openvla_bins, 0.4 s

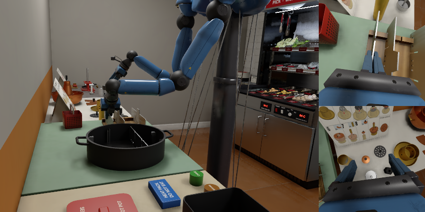R -322 -164 1695, -64 73 21, -18 -41 89, 94. L -274 53 1346, -25 64 73, 93 -4 35, 7. Base. Camera 1210, 4 -98 -21

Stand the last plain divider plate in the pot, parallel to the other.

128 128 128 128 128 128 255 135 83 103 128 128 128 0 128 128 128
